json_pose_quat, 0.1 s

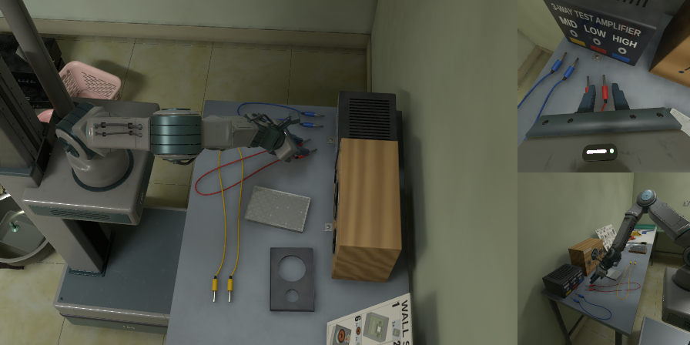R 582 143 855, 56 33 -76, 51 -86 0, 30. Camera 602 -754 2252, -8 50 -86, 99 11 -3
{"arm": {"position": [0.582, 0.143, 0.855], "rotation": [0.091, -0.905, -0.246, -0.336], "gripper": 0.030}}

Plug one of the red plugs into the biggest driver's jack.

{"arm": {"position": [0.582, 0.143, 0.827], "rotation": [0.091, -0.904, -0.247, -0.336]}}
